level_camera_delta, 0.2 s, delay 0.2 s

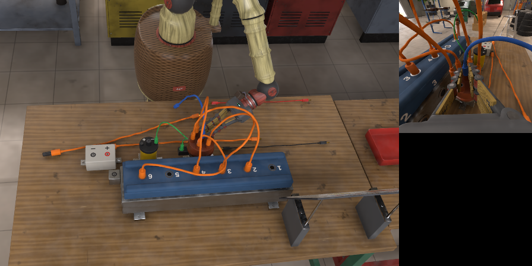R 172 1278 1020, -78 40 -48, -52 1 86, 15. Base. Camera 2262, 9 78 62, 99 -11 0

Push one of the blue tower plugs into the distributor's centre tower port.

R500500500500500500515 B500500500
